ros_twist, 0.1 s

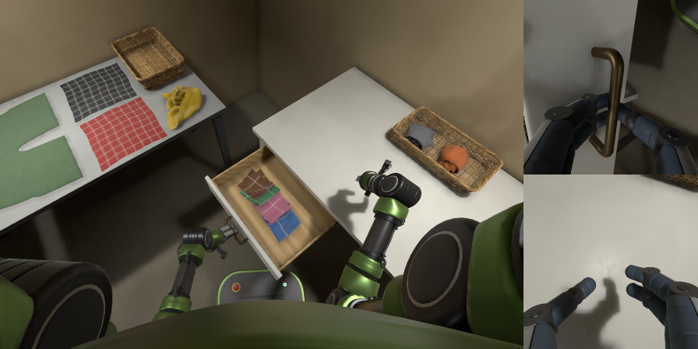R 428 -430 910, 26 -46 -85, -64 -74 21, 34, tips 0 -26 146, 12 25 147, -12 25 147. L 345 104 698, 42 -61 -67, -38 55 -74, 0, tips 0 10 144, 12 -5 146, -12 -4 146. Base. Head -3 62. Camera 97 -4 1674, 47 -2 -88, -5 -100 0

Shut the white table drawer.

right_twist: {linear: {x: 0.000, y: 0.000, z: 0.000}, angular: {x: 0.00, y: 0.00, z: 0.00}}
right_gripper: {position: 0.034}
right_thumb: {thumb_x: 0.000, thumb_y: 0.000, thumb_z: 0.000}
right_index: {index_x: 0.000, index_y: 0.000, index_z: 0.000}
right_middle: {middle_x: 0.000, middle_y: 0.000, middle_z: 0.000}
left_twist: {linear: {x: 0.000, y: 0.000, z: 0.000}, angular: {x: 0.00, y: 0.00, z: 0.00}}
left_gripper: {position: 0.000}
left_thumb: {thumb_x: 0.000, thumb_y: 0.000, thumb_z: 0.000}
left_index: {index_x: 0.000, index_y: 0.000, index_z: 0.000}
left_middle: {middle_x: 0.000, middle_y: 0.000, middle_z: 0.000}
cmd_vel: {linear: {x: 0.000, y: 0.000}, angular: {z: 0.00}}
head: {pan: 0.00, tilt: 0.00}
